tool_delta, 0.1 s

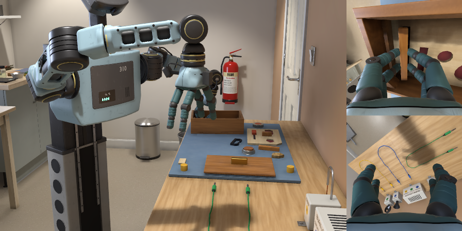R 46 258 958, 0 100 0, 62 0 78, 112, tips 19 -66 131, 19 66 131, -19 66 131, -19 -66 131. L 137 515 1893, -28 96 2, 96 28 -9, 11, tips 19 12 131, 19 -15 131, -19 -14 131, -19 13 131. Base. Camera 1393, 0 25 97, 100 1 0

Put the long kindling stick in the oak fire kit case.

R500500500500500500500 L500501502500500500489t500491497i500515494m500513495r500487495 B500500500
